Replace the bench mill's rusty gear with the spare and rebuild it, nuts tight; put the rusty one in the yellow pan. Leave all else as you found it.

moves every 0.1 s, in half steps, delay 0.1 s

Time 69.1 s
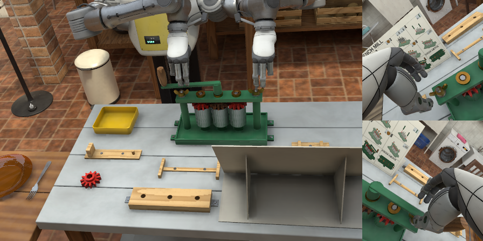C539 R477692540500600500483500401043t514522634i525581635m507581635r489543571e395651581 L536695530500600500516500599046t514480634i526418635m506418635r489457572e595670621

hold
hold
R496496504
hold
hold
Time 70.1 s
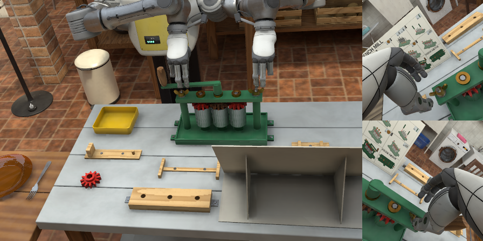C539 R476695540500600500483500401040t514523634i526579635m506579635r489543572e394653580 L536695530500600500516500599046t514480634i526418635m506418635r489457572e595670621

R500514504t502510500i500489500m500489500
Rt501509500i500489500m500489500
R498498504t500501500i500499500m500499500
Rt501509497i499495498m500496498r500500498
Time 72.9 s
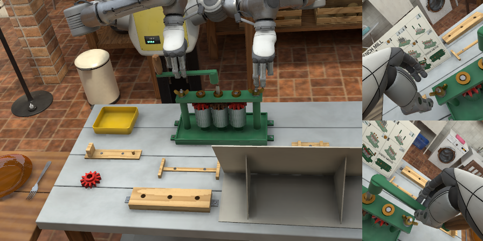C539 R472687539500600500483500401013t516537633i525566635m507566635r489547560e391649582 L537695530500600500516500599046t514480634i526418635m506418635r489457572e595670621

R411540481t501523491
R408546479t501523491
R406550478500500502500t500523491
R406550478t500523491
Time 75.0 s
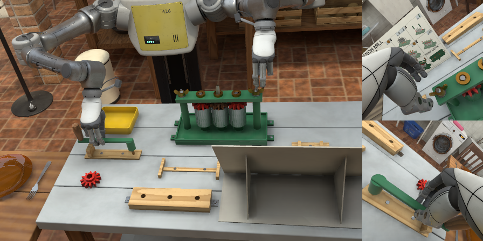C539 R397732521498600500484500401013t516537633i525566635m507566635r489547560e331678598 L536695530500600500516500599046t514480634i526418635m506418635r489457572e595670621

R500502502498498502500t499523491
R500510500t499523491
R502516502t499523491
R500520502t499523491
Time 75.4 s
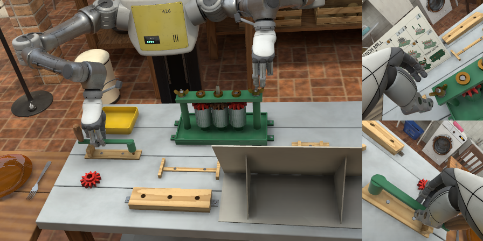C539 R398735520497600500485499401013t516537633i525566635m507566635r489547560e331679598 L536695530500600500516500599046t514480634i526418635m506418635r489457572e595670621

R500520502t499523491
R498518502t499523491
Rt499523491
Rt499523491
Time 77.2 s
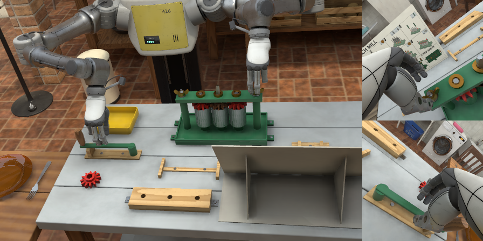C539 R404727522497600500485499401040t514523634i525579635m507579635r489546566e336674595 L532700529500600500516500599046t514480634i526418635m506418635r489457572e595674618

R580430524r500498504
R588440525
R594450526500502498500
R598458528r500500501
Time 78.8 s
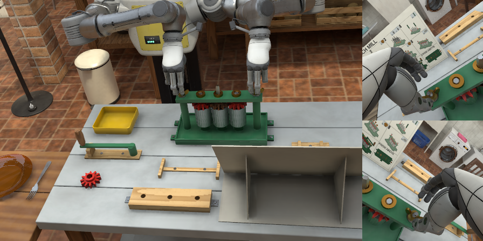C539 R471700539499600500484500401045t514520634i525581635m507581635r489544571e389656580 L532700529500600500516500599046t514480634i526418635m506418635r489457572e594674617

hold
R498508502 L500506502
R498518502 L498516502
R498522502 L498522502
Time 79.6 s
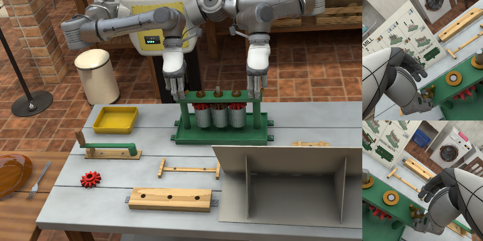C539 R469705539500600500484500401045t514520634i525581635m507581635r489544571e386659579 L530705529500600500516500599046t514480634i526418635m506418635r489457572e594676616

R464498476 L466498474
R478498460e492514497 L480498458
R499498450e515514495 L499498450
R525498454e541510494 L525498456t501496500
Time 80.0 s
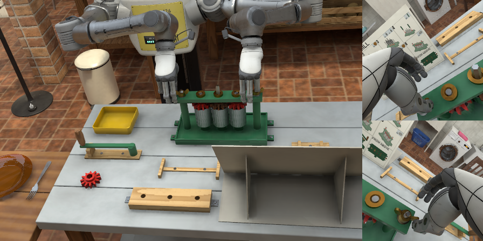C539 R465705533500600501484501401049t513517634i525581635m507581635r489544571e384660579 L525705522500600501516499599050t513484634i526418635m506418635r489457572e589680607

R543498470t501505500 L545498472t501494500
R552496499 L554496499
R552496527t501505500 L552496527t501496500
R531496549 L531496549
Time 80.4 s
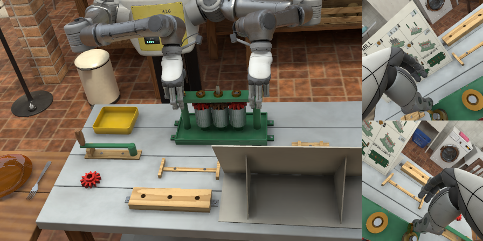C539 R473705528500600501484501401044t514521634i525581635m507581635r489544571e394660578 L534705518500600501516499599043t514477634i526418635m506418635r489457572e592678612

R508496561 L506496559t500502501
R474498554t499497500 L474496554t499505501
R454498538t499495500 L454496538500502500500t499507501
R443498508t499494500 L443498510t499507501
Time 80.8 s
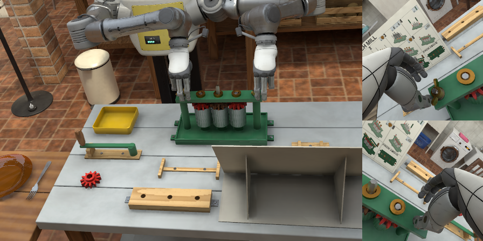C539 R474705538500600500484500401040t514525634i525581635m507581635r489544571e389659579 L534704528500600500516500599042t514476634i526418635m506418635r489457572e595675618

R444498482t499494500 L443498484t499505500
R460500460t499496500 L462498460
R483500446t500499500 L485498446
R515498449t500501500 L515498449t501496499
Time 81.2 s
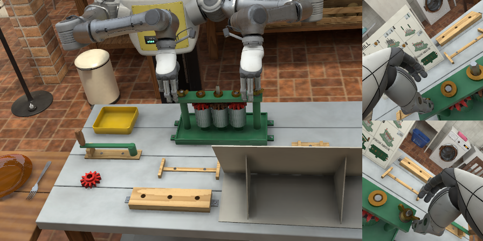C539 R465705534500600500484500401050t513515634i525581635m507581635r489544571e384659579 L525704524500600500517500599052t513486635i526418635m506418635r489457572e590680608

R540496464t501504500 L540496464t501494499
R553496489t501506500e559508496 L553496491t501493499
R555498516t501507500 L555496518t501494500
R540498542 L540496542
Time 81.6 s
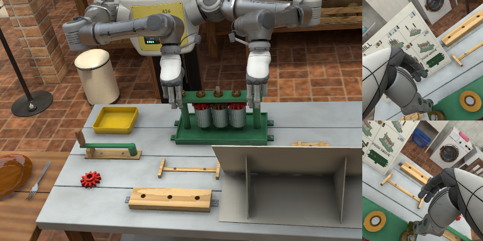C539 R472704528500600501484501401047t513518634i525582635m507581635r489544571e394660578 L533704518500600501517499599045t514479633i526418635m506418635r489457572e592679611

R516496558t500502501 L516498556
R486496559 L486498557t499503501
R461498546t499497501 L461496544t499506501
R444500518t499495500 L444496518t499507501
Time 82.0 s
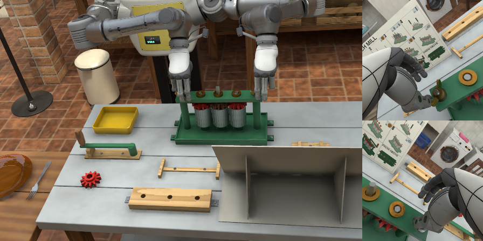C539 R473704539500600500484500401040t514525634i525581635m507581635r489544571e390659579 L534704528500600500517500599042t514476634i526418635m506418635r489457572e595676619

R441498492t499494500 L441498492t499506500
R453498465t499495500 L453498467
R475498449t500498500 L477498449
R505498448 L507498448
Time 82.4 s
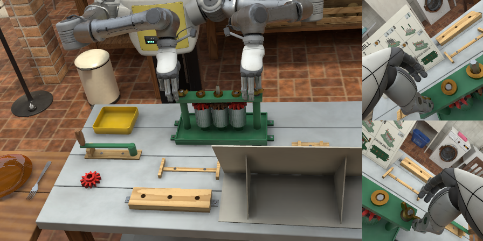C539 R465704535500600500484500401049t513516635i525581635m507581635r489544571e383659579 L525704525500600500517500599051t513485634i526418635m506418635r489457572e590680608

R531498457 L533498457t501495500
R550498481t501505499 L550498481t501493500
R556498506t501506499e555506497 L556498506t501493500
R545496535t501506499e540504498 L545496535
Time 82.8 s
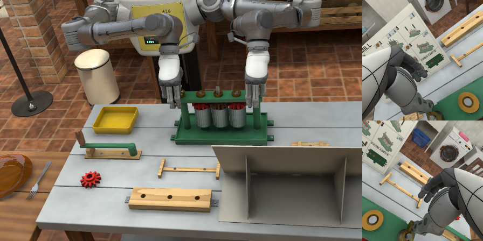C539 R471704527500600501484501401048t513517634i525582635m507581635r489544571e393660579 L532704517500600501517499599046t514480634i526418635m506418635r489457572e591680610

R527496553t500503500 L527496553
R498496560 L496496560
R470496553 L471496551t499504500
R449498529t499495501 L449496529t499506500
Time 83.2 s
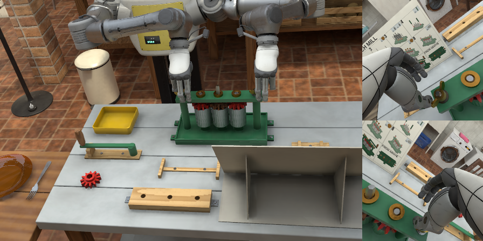C539 R475704537500600500484500401040t514525633i525582635m507581635r489544571e391659579 L536704527500600500517500599041t514475634i526418635m506418635r489457572e595676619

R439498502t499494501 L439496502t499506500e480512458
R448500475t499494501 L448498475
R466500454t499497500 L466498454500498500500t500501500
R497498447500496502500 L497498447500496500500t500498500
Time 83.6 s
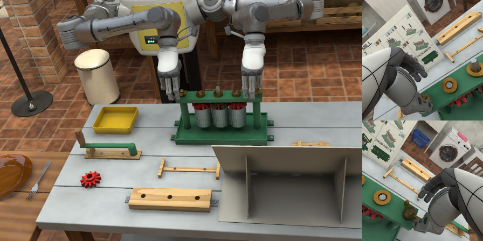C539 R465704536500600500484500401048t513517635i525582635m507581635r489544571e383659579 L526703526500600500517500599050t513484634i526418635m506418635r489457572e591679609

R523496450500492502500t500502500 L525498450500492500500t501496500
R547496471498490500500t501505500 L547498471498490500500t501494500
R557498496498490498500t501507500 L559498496498490500500t501493500
R552498525498490498500t501507499 L553496528498490500500
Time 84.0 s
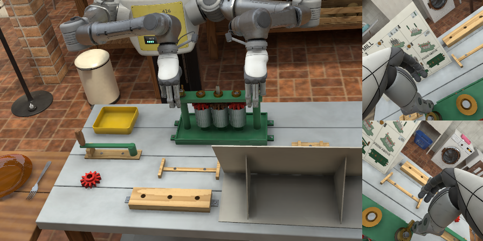C539 R472704527500600501490501400048t513518634i525582635m507581635r489544571e391660579 L533704517500600500510500599045t514479634i526418635m506418635r489457572e590680609

R537496548498490500500t501505499e520506498 L537496548498490500500
R508496559498490500500t500501500 L506496557500490500500
R482498556500490500500 L480496554500490500500t499504500
R456498536500492500500t499496501 L456496536500490498500t499505500
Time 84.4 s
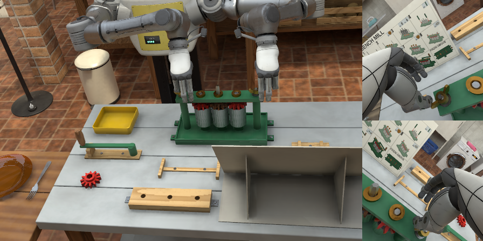C539 R477703536500600500497500400040t515526633i525582635m507581635r489544571e390660578 L537703526499600500503500600041t514475634i526418635m506418635r489457572e595676618

R446498513500492500500t499494500 L446496513500490498500t499506500
R451498489502490500500t499493500 L451498487502490500500t499505500
R464498474502490500500t499494500 L465498472502490500500
R483500470500490500500 L481498470500490500500
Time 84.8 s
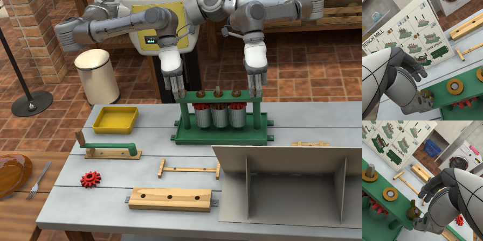C539 R467703537500600500504500400048t513517634i525582635m507581635r489544571e380661579 L528703526500600500495500600050t513484634i526418635m506418635r489457572e590679609

R494500477500490500500 L494498479500490500500t500498500
R498498502500486500500t500502500 L498500502500486500500t501496500
R501500526500484500500t500503500 L502500524498482500500
R514502542498482500500 L518500540498482500500
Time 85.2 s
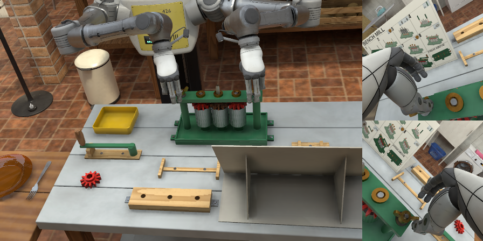C539 R467704535500600500513500401048t513517634i525582635m507581635r489544571e378662579 L527704524500600500487500599047t513481634i526418635m506418635r489457572e589680607

R528502543500484498500 L536502544500484500500
R525502529500490498500 L531504529502490500500
L511500511
R498500500500500500500
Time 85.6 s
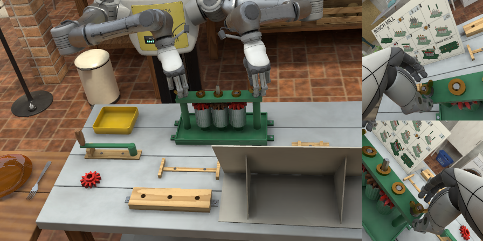C539 R471704542500600500522500402046t513519634i525582635m507581635r489544571e379662579 L533704531500600500477500597046t513481634i526418635m506418635r489457572e593677613

hold
hold
hold
R502496504 L502498504
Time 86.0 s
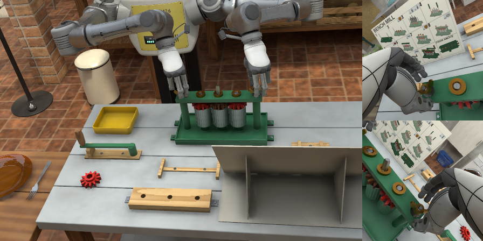C539 R471705541500600500521500402046t513519634i525582635m507581635r489544571e379662579 L533704531500600500477499597046t513481634i526418635m506418635r489457572e592677613

hold
R500498504
hold
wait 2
R498498502500498500500t501503500i501497500m500497500 L498498502498498500500t500497500i500503500m500503500
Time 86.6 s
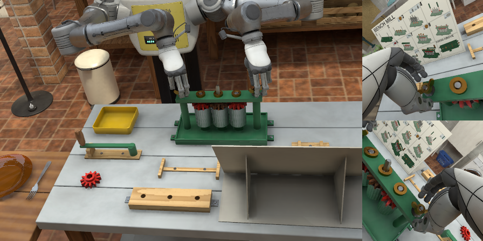C539 R472704541500600500521500402046t513519634i525582635m507581635r489544571e379662579 L533704531500600500477499597046t513481634i526418635m506418635r489457572e593677613

R496500502500494500500t501507500i501494500m500494500 L498498502498496500500t501494500i500507500m500507500
R496500502500494500500t502510500i500491500m500491500 L498498504498494500500t501491500i500510500m500510500
R496500502500496500500t502511500i500490500m500489500 L498500504t502489500i500511500m500511500
R496500502t502510500i500489500m500489500 L498500502500498500500t502490500i500511500m500511500
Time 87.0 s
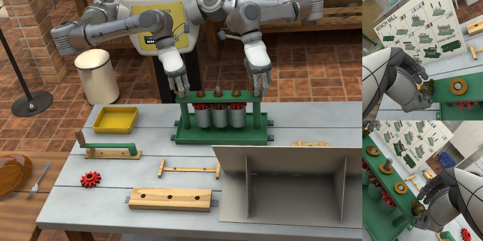C539 R471705541500600500525500403024t515530634i526571635m507570635r489544571e378663579 L533705531500600499474501597025t515470634i526430635m506429635r489457572e593678613

R498500502500498500500t502510500i500490500m500491500 L498498502t502490500i500505500m500505500
R498498502t500502500i500499500m500499500 Lt500498500i500505500m500505500
Rt500506498i499499499m500498499r500500497 Li500501499m500501499r500500499
Rt501510496i499497498m500496497 Lt500496498i499504499m500503499r500500498
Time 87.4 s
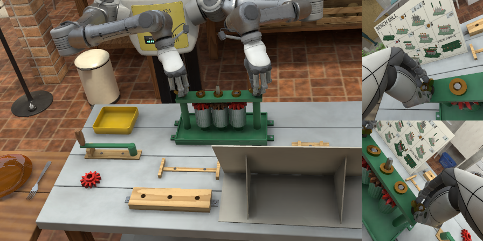C539 R471705541500600500526500403017t516534634i526567635m507567635r489544571e378663579 L533705531500600499474500597017t516467634i526434636m506435635r489457572e592678613

Rt501510496r500500497 Lt501490496i499505498m500504497r500500497
Rt501511497i499495499m500494498r500500497 Lt501489497m500504498r500500497
Rt500511497r500500497 Lt501489497i499506498m500505498r500500497
Rt500511497r500500497 Lt500490498r500500497
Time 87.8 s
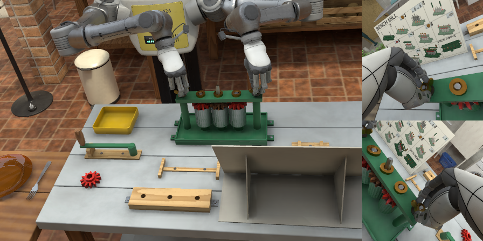C539 R471705541500600500526500403015t516535633i525565635m507566635r489544567e378663579 L533705531500600500474500597014t516465633i526435635m506436634r489457568e592678613

Rt500511497r500501497 Lt500490498r500500497
R498498500t500511497r500501497 L498498502t500490497r500499497
R496500500t500511497r500501497 L496498502t500490497r500499497
Rt500511497m499495498r500501497 Lt500490497r500499497
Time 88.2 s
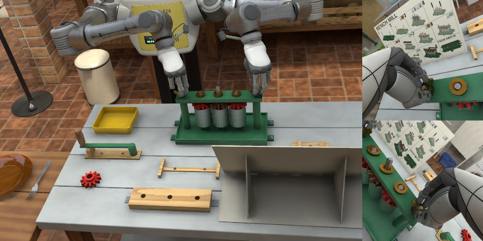C539 R471705541500600500526500403015t516534634i525565635m507565635r489545563e378663579 L533705531500600500474500597014t516465634i526435635m506436634r489456564e592678612

Rt500511497 Lt500490497r500499497
Rt500512497i500497499r500501498 Lt500490497
Rt500512497r500501499 Lt500490497r500499498
R496492500t500512497 L498492502t500490497r500499499
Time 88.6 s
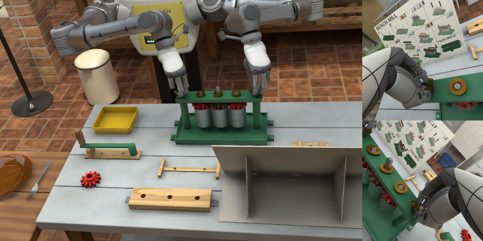C539 R471705541500600500526500403014t516534634i525565635m506565635r489546560e378663579 L533705531500600500474500597014t516465634i526435635m506436634r489455561e592678612

R496482500t500512497 L498482502t500490497r500499499
R494470501t500512497 L500470500t500490497
R492462501500504500500t500513496i499496499m500495498 L504462500500502500500t500490497
R471466505500508500500t500512497m500494498 L524466498500508500500t500490497
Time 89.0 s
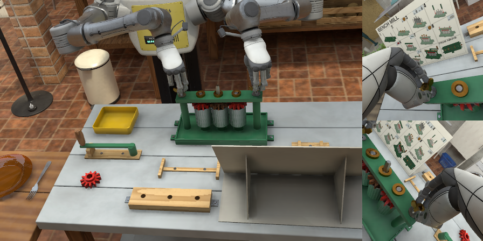C539 R470699541500600500524500403014t516535634i526565635m506566635r489546560e378660580 L534699530500600500475500597014t516465634i526435635m506436634r489454560e592676612

R440480514500514500500t500511497i499495499e457496510 L557480496500514500500t500490497e520478544
R422506518500518500500t500511497 L577506494500518500500t500490497e528480563
R422540516500520500500t500511496 L577536494498520500500t500490497e526486565
R436570514500520500500t500511496i499495498 L563568494498520500500t500490497
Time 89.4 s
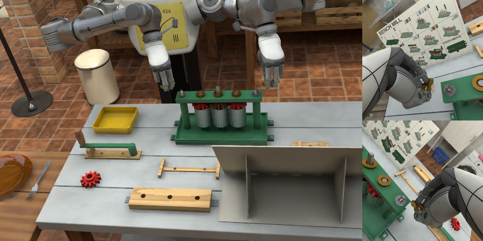C539 R457701543500600500513500401014t516535634i525565635m507566635r489546560e367661582 L547701529500600500487500599014t516465634i526435635m506436634r489454560e597672624

R453592509500520500500t500511496 L547590495500520500500t500490497
R467602509502520500500t500511497 L532602497500520500500t500490497
R473606507502520500500t500511497 L526606499498520500500t500490497
R477606508500520502500t499511497 L522606500498520500500t500490497
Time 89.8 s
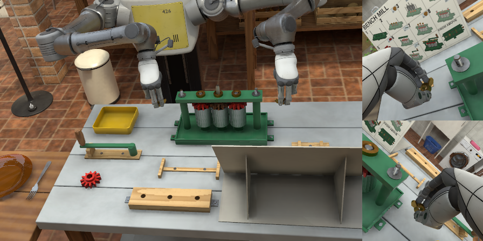C539 R449722545501600500498500400014t516535634i525565635m507566635r489546560e361671582 L555722527500600500502500600014t516465634i526435635m506436634r489454560e600674631

R477604508500520502500t499511497 L520606502500520500500t500490497
R479594506500518500500t499511497 L518596502500518500500t500490497
R483578504500514500500t499511497 L514580501500514500500t500490497
R487556505500510500500t499512497e502542496 L508554501498508500500t500490497
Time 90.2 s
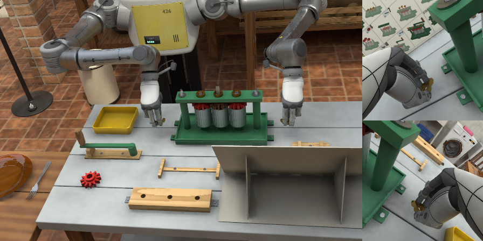C539 R445743546500600500486500401014t516535634i525565635m507565635r489546560e361682581 L559743527500600500515500599014t516465634i526435635m506436634r489454560e601680632

R494534503t499512497 L504534502498504500500t500490497
R498518504t499511497 L500516502t500490497
R498506502t499511497 L498506502t500490497
R498500502t499511497 Lt500490497
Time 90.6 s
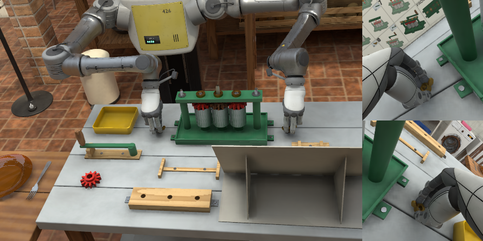C539 R444748546500600500483500401014t516535634i525565635m507565635r489546560e362686581 L560748527500600500517500599014t516465634i526435635m506436634r489454560e601683632

Rt499511497 Lt500490497
Rt499512497 Lt500490497
Rt499506499i500498500m500497499 Lt500495499i500503499m500502499
R498498502t500501500i500501500m500500501 L498494502t500501500i500501500m500501500
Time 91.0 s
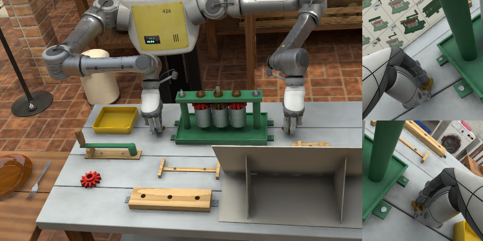C539 R444748546500600500484500401014t516535634i525565635m507565635r489546560e361686581 L560748527500600500517500599014t516465634i526435635m506436634r489454560e601683632

R498496502t500499500m500501500 Li500499500m500499500
hold
R500490502t500499499i500501500m500501499 L498490502t500500499i500498500m500498500
R500478502m500501500 L500478502t500501500
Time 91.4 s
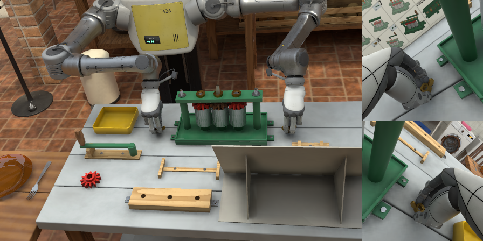C539 R444747546500600500484500401018t516533634i525566635m507567635r489546560e361685581 L560747527500600500517500599018t516467633i526433635m507434635r489454560e601682632

R502456502498500496500t499495500i500505500m500506500 L494460503t499505500i500495500m500495500r500500501
R508436501499500492500t499492500i500509500m500509500r500498505 L485444507t499509500i500491500m500490500r500502505
R514412499497500486500t498490500i500512500m500511500r500497507 L477424508t498511500i500488500m500487500r500501506
R518396498496500481500t498489500i500512500m500511500r500498508 L471404505t498512500i500488500m500487500r500501506
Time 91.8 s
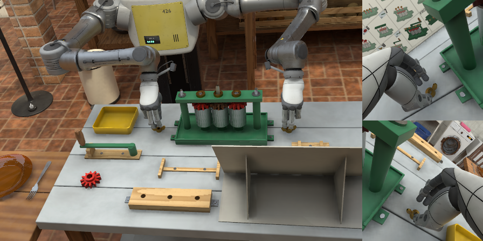C539 R446735545506600499483500401033t515526634i526575635m507576635r489544564e360679581 L558736527500600499516501599034t514475634i526425635m507425635r489455564e601677633

R520386498496500479500t498489500i500512500m500511500r500499506 L465394507t498512500i500488500m500488500r500501506
R524388498498500480500t498489500i500512500m500511500r500500504e500468504 L465390507t498512500i500488500m500488500
R537396496496500478500t498489500i500512500m500511500 L461392508t498511500i500488500m500488500r500501503
R553412491496500479500t499491500m500509500 L453394509t499507500
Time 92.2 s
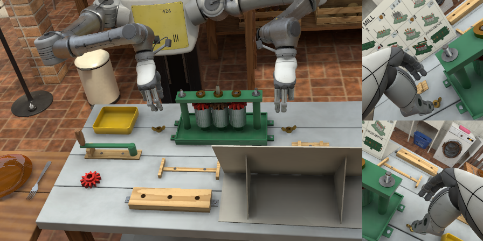C539 R453712544521598497483500401061t512512634i526590635m507589635r489543570e360671582 L550714528500600499516501599064t512489634i526409635m507410635r489456570e600672631

R565444491496500479500r500500501 L439408510r500500501e484492458
R573488489496500479500 L420430512e480504444
R561518492496500481500 L402458514e477520433
R533532495497500486500 L392486517e471528427
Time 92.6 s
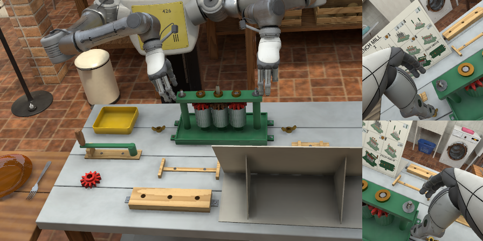C539 R469707542535594494483500401071t511507634i526594635m507595635r489543571e368672579 L532699531500600499516501599071t511493634i526405635m507405635r489456571e596672621

R508528501 L386504519e467532424
L385512521e460530422
R498502504 L394522517e457530425
L406534517
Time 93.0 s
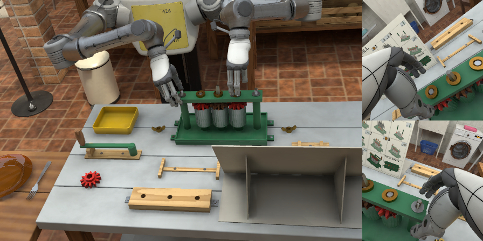C539 R469710541537593494483500401071t511507634i526594635m507595635r489543571e368675579 L512702534500600499516500599072t511493634i526405635m507405635r489456571e588678606

L430540513
L461538508
L487526505
L496510504
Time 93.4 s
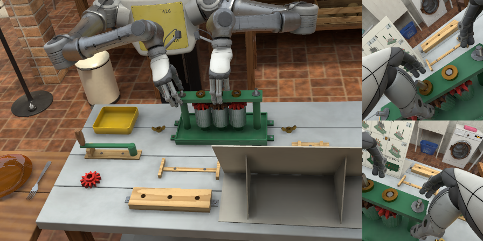C539 R469710541536593494483500401071t511507634i526594635m507595635r489543571e368675579 L502710536500600500516500599072t511493634i526405635m507405635r489456571e584683600

hold
R498498502500500498500 L498498502
hold
hold
